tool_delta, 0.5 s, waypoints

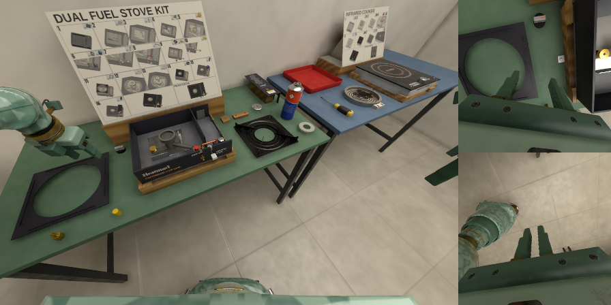R 429 284 174, 1 100 0, 94 -1 34, 14. L -452 396 323, -5 98 20, 100 4 4, 58. Base. Head 0 50. Camera 541, 0 76 64, 100 0 0

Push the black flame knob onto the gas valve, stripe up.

R500500500 L604491616507523464500 B500500500
